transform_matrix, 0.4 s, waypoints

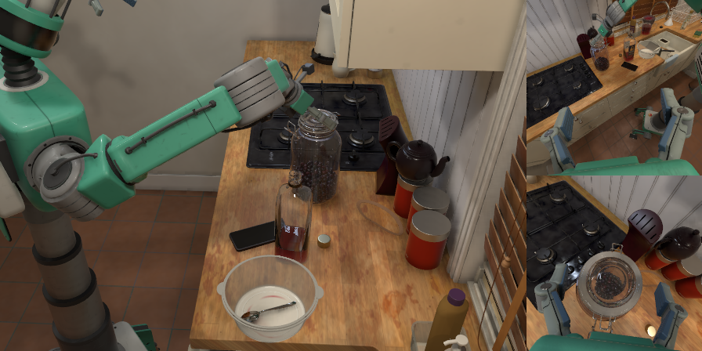R 695 -220 261, 71 -6 -71, -9 -100 0, 116. L 400 297 472, 27 -79 -56, -91 -40 12, 116. Base. Camera -172 -1115 996, 48 63 -60, 79 -61 -1
right matrix: 0.703 -0.090 0.705 0.695 -0.064 -0.996 -0.063 -0.220 0.708 -0.001 -0.706 0.261; gripper: 0.116
left matrix: 0.317 -0.910 0.266 0.400 -0.476 -0.395 -0.786 0.297 0.820 0.123 -0.559 0.472; gripper: 0.116
base: 0.000 0.000 0.000

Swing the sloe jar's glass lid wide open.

right matrix: 0.703 -0.089 0.706 0.697 -0.063 -0.996 -0.063 -0.220 0.708 -0.001 -0.706 0.249
left matrix: 0.317 -0.910 0.266 0.399 -0.478 -0.395 -0.785 0.297 0.819 0.122 -0.560 0.472
